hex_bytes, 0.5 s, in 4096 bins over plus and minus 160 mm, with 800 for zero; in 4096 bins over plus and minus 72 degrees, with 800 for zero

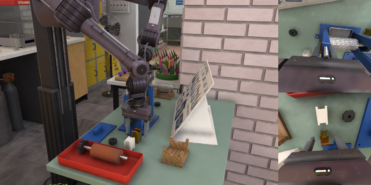R -10 509 905, 0 100 0, -92 0 39, 70. L 31 436 1129, 0 100 0, -38 0 -92, 27. Base. Camera 552, 0 35 94, 100 0 0

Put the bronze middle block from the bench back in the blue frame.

7FA7FD8008008008005D27FB7F8837800800800CDF800800800
